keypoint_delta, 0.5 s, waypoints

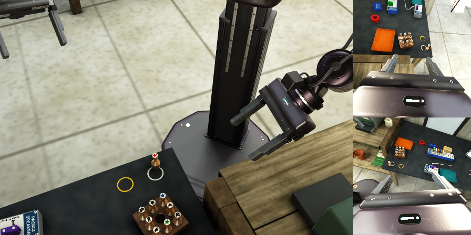R -296 470 576, 36 63 -69, -77 -23 -60, 110. L 137 569 411, -71 67 -20, -32 -6 95, 76. Camera 1599, 0 78 63, 100 0 0

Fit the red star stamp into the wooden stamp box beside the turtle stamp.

R499500500500501500501500500 L335593602505499419530488471
